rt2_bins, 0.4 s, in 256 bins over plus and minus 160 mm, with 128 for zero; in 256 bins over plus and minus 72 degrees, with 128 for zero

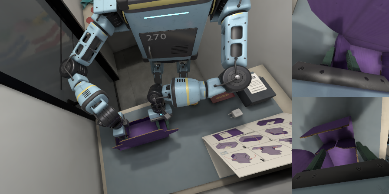R 507 -223 81, 15 6 -99, -94 -29 -16, 90. L 475 -25 68, 56 12 -82, 32 -94 9, 36. Base. Camera 601 33 798, -37 -20 -91, -7 98 -19

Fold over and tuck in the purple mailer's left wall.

0 128 128 128 128 128 128 47 128 129 110 135 130 127 174 128 128 128
